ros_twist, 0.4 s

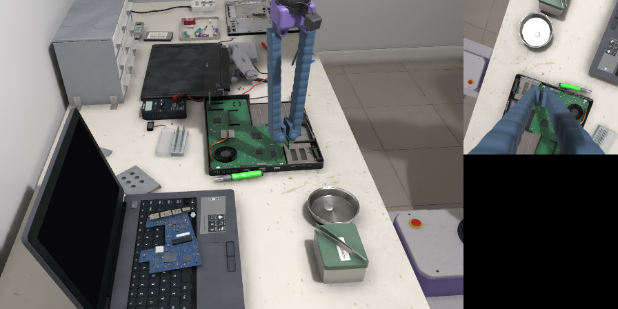R 766 158 104, 0 -2 -100, 97 23 0, 2. Camera 931 1051 748, -3 -78 -62, -100 6 -2

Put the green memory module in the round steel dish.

twist: {linear: {x: -0.090, y: 0.148, z: 0.004}, angular: {x: 0.01, y: -0.01, z: 0.16}}
gripper: {position: 0.000}
